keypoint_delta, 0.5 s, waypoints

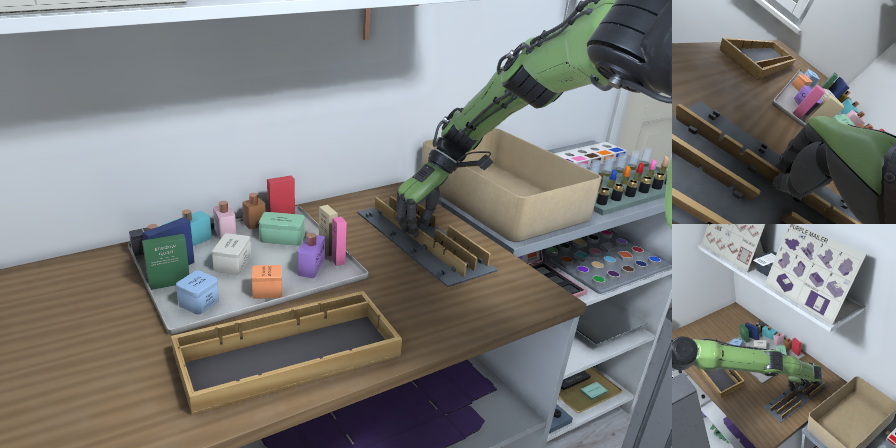R 186 629 1135, 0 100 0, -88 0 -48, 1, tips 15 39 125, 21 54 126, 4 55 126, -10 40 66. Base. Camera 662, 1 48 88, 100 -2 0

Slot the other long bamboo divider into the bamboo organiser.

R500493500496499498504499503t499507498i500497499m501497500r500500500 B500500500
